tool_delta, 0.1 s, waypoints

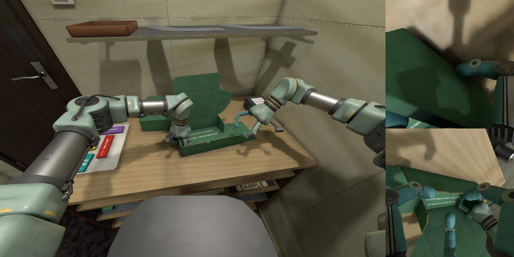R 213 413 411, -60 79 -16, -76 -62 -22, 46, tips 0 -32 134, 27 15 132, -26 15 132. L -65 515 429, -8 100 0, -100 -8 0, 12, tips 0 18 128, 10 -7 125, -9 -5 125. Base. Head 0 43. Camera 517, 0 69 73, 100 0 0

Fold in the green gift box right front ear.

R515490535475500502502t500501498i501501500m498501501 L501500499499501500541t500516505i521490508m482490508 B500500500 E498500
